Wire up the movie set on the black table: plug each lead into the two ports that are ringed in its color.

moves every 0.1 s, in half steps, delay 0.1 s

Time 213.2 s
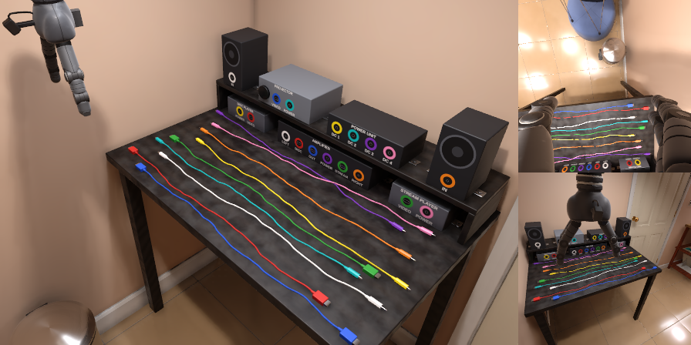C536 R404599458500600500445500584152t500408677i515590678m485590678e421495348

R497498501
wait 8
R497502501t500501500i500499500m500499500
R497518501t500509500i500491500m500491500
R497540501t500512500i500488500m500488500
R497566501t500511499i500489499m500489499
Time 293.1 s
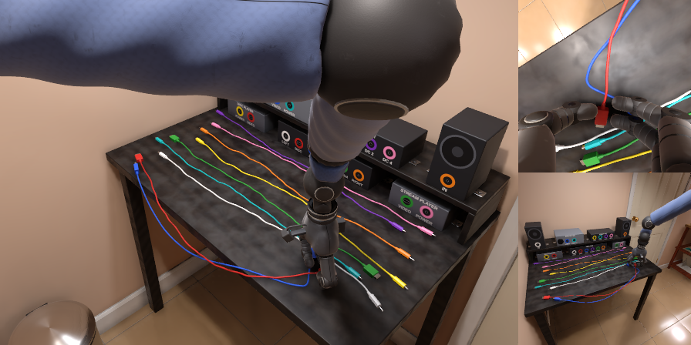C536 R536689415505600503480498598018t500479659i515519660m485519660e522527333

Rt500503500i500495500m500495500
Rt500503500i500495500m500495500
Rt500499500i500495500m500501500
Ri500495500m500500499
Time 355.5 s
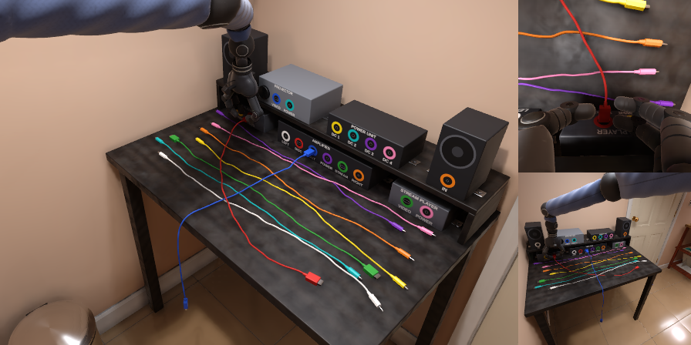C536 R490678569501599512432492573026t500475658i515523660m485524660e483549454

R522470405500522500500
R525480400498526499500
R528486397497526500500e555486427
R527492399497526500500e550486427
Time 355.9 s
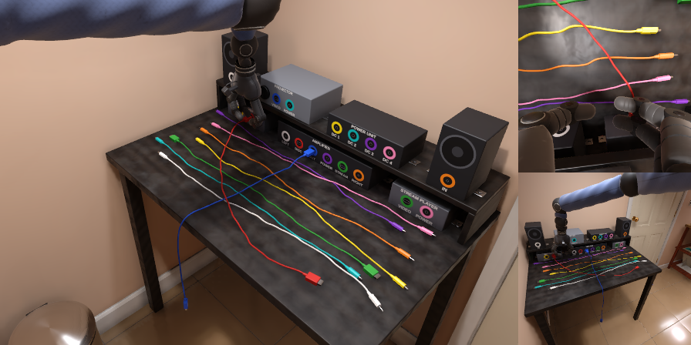C536 R494672549504599511445493583026t500475658i515523660m485524660e499545435

R528494397497526500500e546490426
R528496397497526500500e541494428
R529496398497526500500e536490432
R528498397497524500500e533488432
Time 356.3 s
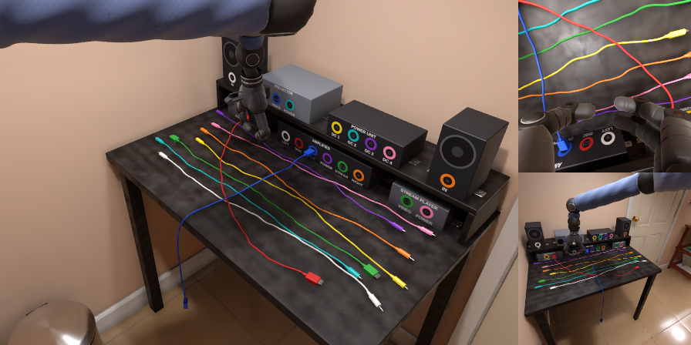C536 R500672529506599509460494592026t500475658i515523660m485524660e508542421

R527496399497524500500
R527496399497526500500
R528496400499526502500
R528498397497524500500
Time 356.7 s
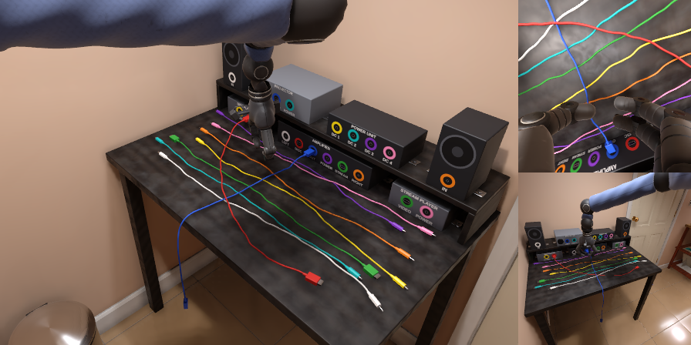C536 R507672504508599506481495598026t500475658i515523660m485524660e517537399

R528496400497524500500
R528496400497526500500
R528496400497526500500
R527496399497526500500
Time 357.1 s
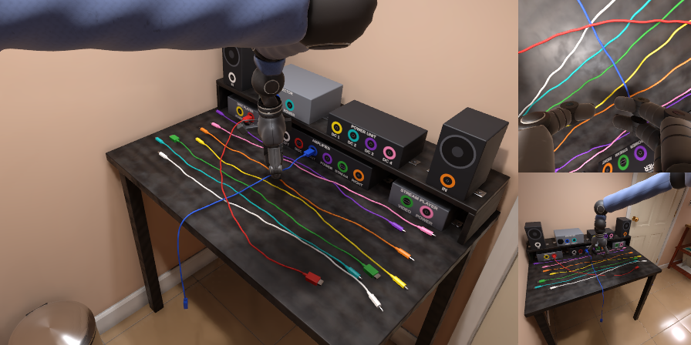C536 R514672482509600503501497600026t500475658i515523660m485524660e521532383

R527496399500526500500
R529498398500524500500e509478431
R528496400497524500500e508482432
R527496399497526500500e504480437
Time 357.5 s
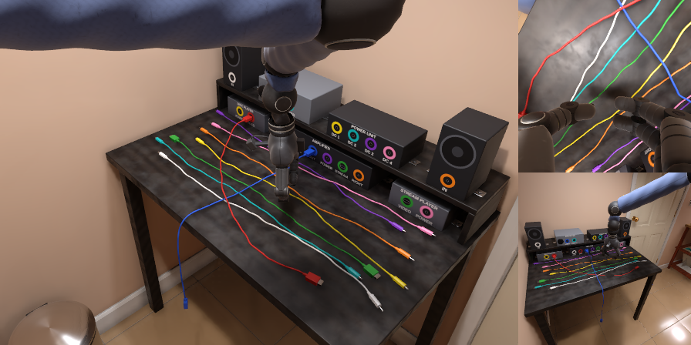C536 R520672463510599501518497598026t500475658i515523660m485524660e523527370

R528496400499526502500e502476440
R529500398499526502500e500476436
R527500399497526500500e497478442
R527500399497526500500e496478441
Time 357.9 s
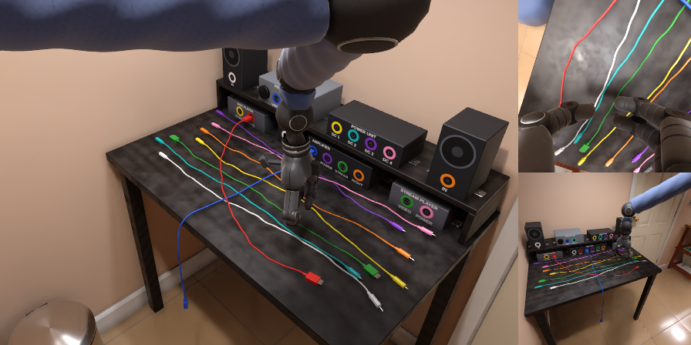C536 R527672441509600498537499593026t500475658i515523660m485524660e524521354

R528500400499524502500
R526504406499522502500
R522512418497520500500
R515516446498514499500
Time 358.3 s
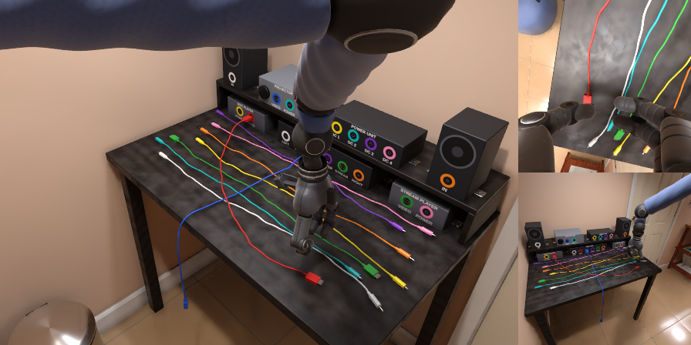C536 R533674417508600494555500584026t500475658i515523660m485524660e522515339

R507520472500508500500
R500516490
hold
hold
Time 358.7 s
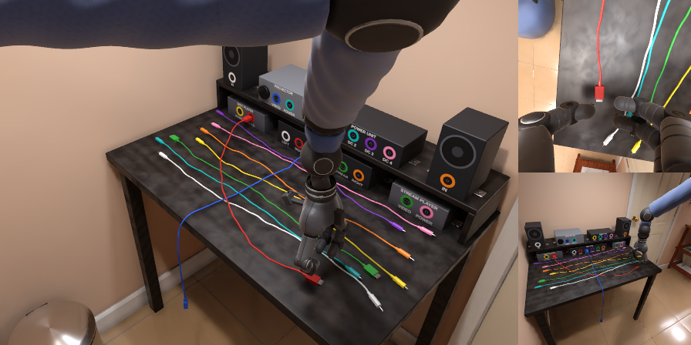C536 R535678411507600494559501580026t500475658i515523660m485524660e522514338

hold
hold
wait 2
R499498502
R498498503
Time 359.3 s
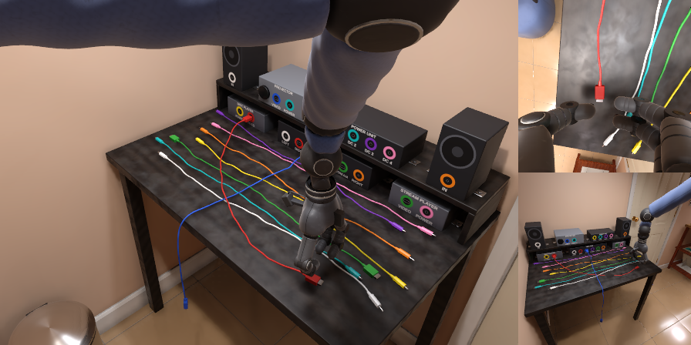C536 R535678411508600494559500581026t500475658i515523660m485524660e522515339

hold
hold
R498500499
R488510499501498498500
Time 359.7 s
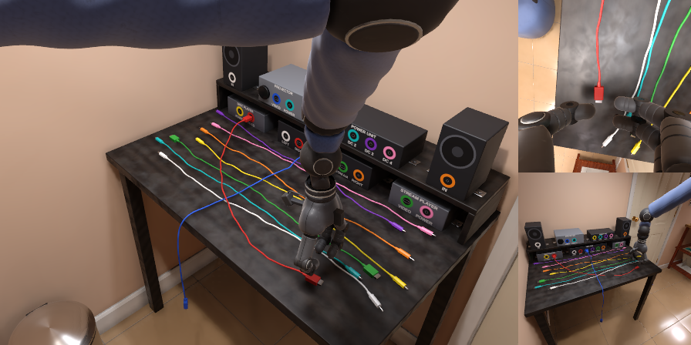C536 R535678412508600494559500581026t500475658i515523660m485524660e522515339

R480522499502498497500e503516512
R474534500502498497500
R473544499502496497500
R479540501
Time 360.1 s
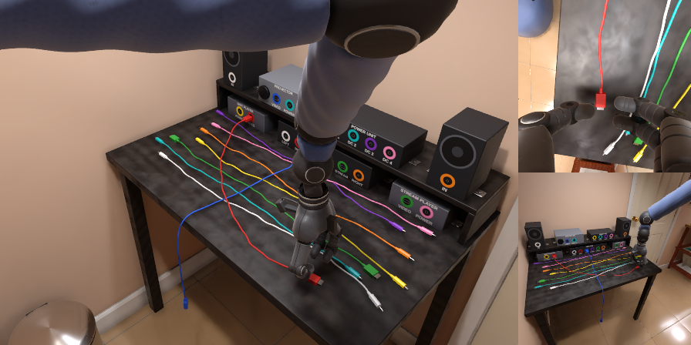C536 R531684412510599495558498582026t500475658i515523660m485524660e523518343

R489530501
R496522499
R497514498
R497506498
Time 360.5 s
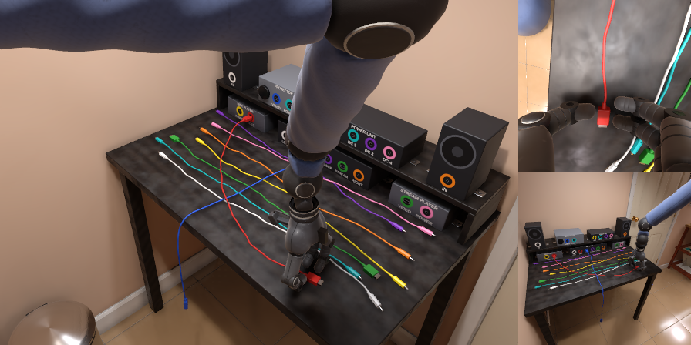C536 R529691412510599496557498582026t500475658i515523659m485524660e523519347

hold
Ri500501502
Rt500500501
hold
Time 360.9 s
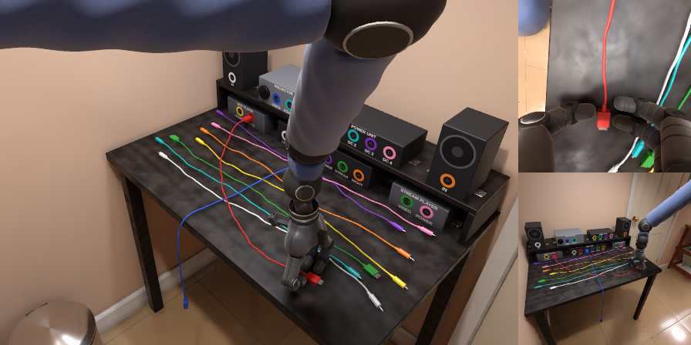C536 R529692412510599496557497582025t500475658i515523659m485524660e523519347

hold
hold
R500500497t500499501i500501503
hold
R501498496i500502503
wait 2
Ri500503502
hold
Rt500500499
hold
Ri500504502
Rt500504500i500497501m500496500
Rt500505500i500495500
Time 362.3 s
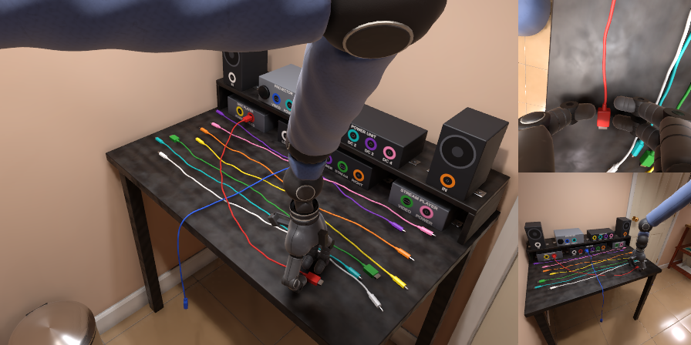C536 R529691412510599496557497582025t500476658i515523660m485523660e523519347

Rm500495500
Rt500503500i500495500m500495500
Rt500503500i500496500m500495500
Rt500498500i500496501m500501500
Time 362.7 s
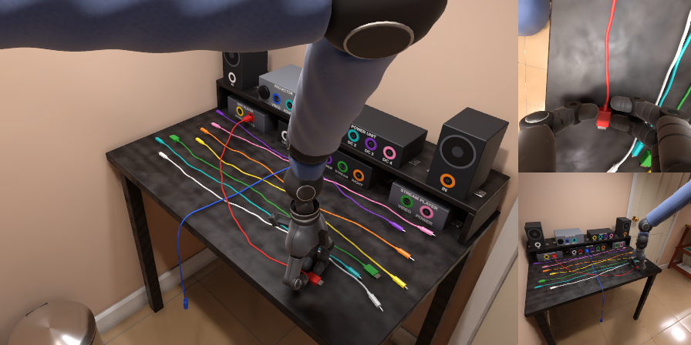C536 R530692412510599496557497582015t500480658i515517659m485519660e523519347

Ri500496501
Ri500496501
Ri500496501
Ri500496501
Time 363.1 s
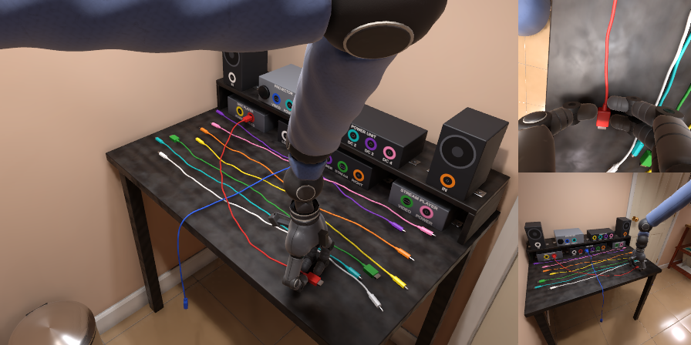C536 R530692412510599496557498582016t500478658i515512659m485520660e523519347

Ri500496501
Ri500496500
Ri500496500
Ri500496500
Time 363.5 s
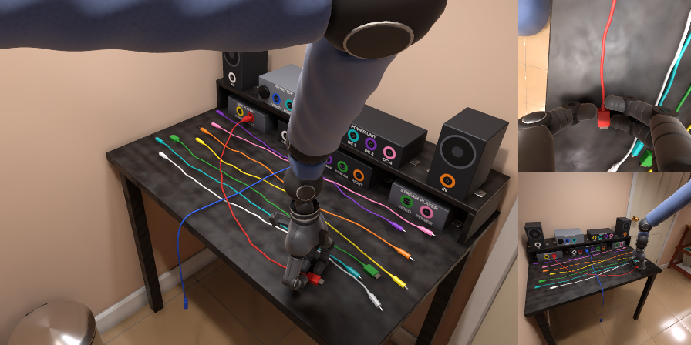C536 R529692412510599496557498582014t500477658i515508659m485520660e523519347

Ri500496501
Ri500496501
Rt500505499i500499499m500497499
Rt500512495i500494496m500492496
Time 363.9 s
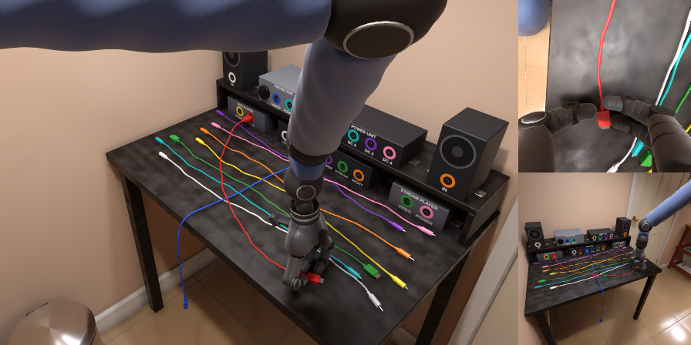C536 R529691412510599496557498582013t500477659i515506660m485520660e523519347

Rt500518491i500490493m500487494
Rt500518491i500488493m500486494
hold
R498492499i500487493
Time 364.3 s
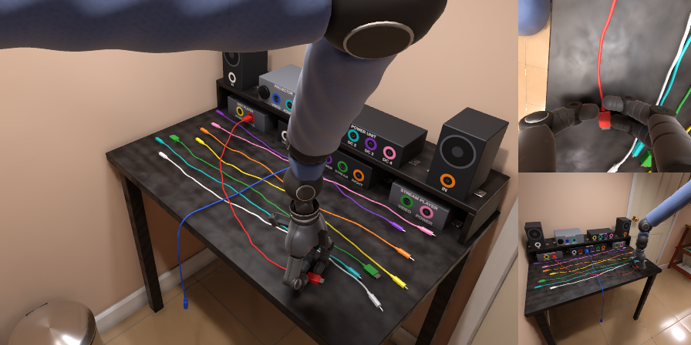C536 R529692412510599496557498582010t500481658i515506659m485519660e523519347

R498484499t500517490m500485493
R498474499t500514492i500489494m500487494
R498468499t500513493i500490495m500488495
R497470498
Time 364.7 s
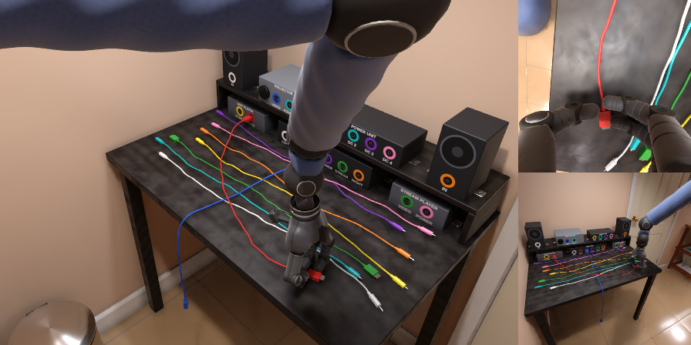C536 R530688412510599496557498582010t500481659i515506660m485519660e523518345

R498476499
R498484499
hold
hold
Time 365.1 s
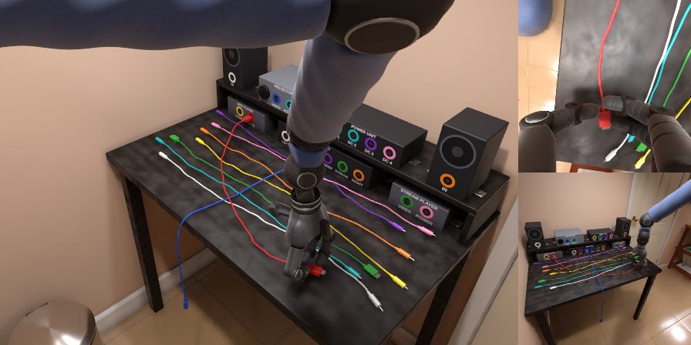C536 R529684412510599496557498582010t500481659i515506660m485520660e522516342

hold
hold
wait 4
R497510500e503516510
R499522502e503518515
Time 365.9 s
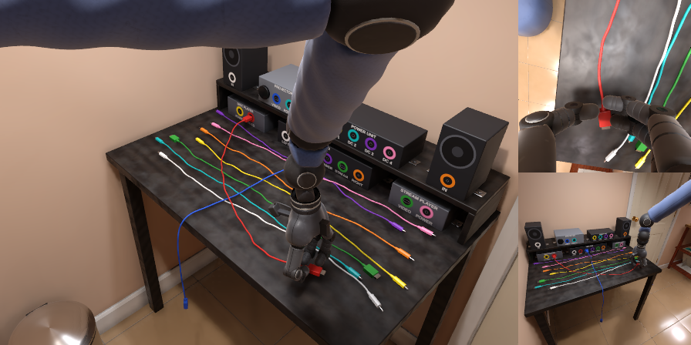C536 R529684412510599496557498582010t500481659i515506660m485520660e522516342

R499524502e503510525
R498520499502500501500e503508522
R497514500
R497510500
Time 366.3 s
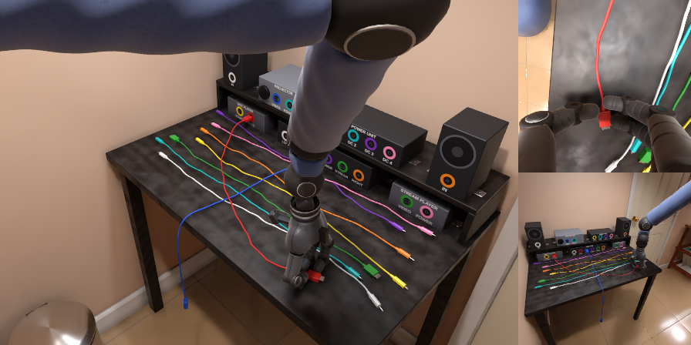C536 R529690412509600496557498582010t500481659i515506660m485520660e523519345

hold
hold
R500498497i500489494
Ri500490494
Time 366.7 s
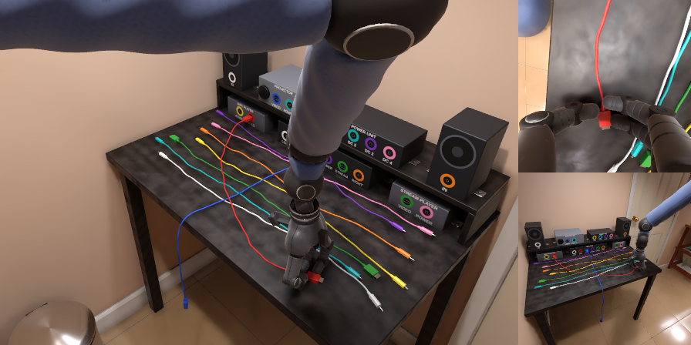C536 R529691413509600497557497582009t500481659i515506660m485519660e523519346

Rt500513493
Rt500509495i500497496m500492496
Rt500501498i500509499m500499498
Rt500495500i500516500m500503499
Rt500494501i500516501m500504500
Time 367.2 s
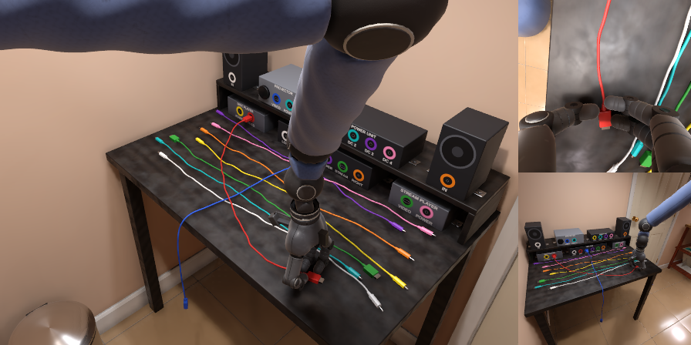C536 R529691412509600497557497582013t500480658i515511659m485521660e523519346

Rt500494501
Rt500497500
Rt500499500
hold
hold
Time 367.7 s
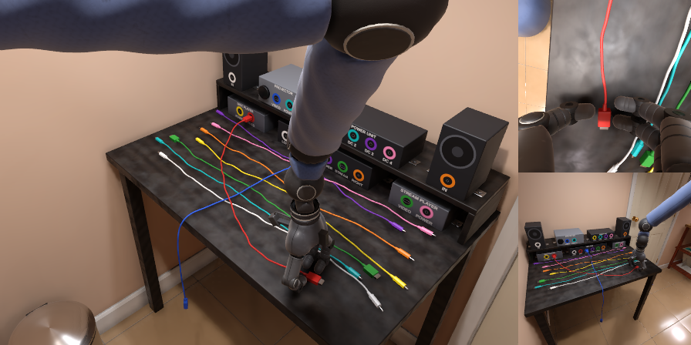C536 R529691412509600497557497582027t500474659i515524660m485524660e523519346

hold
R498498499
R498500499500500497500
hold
hold
Rt500501500
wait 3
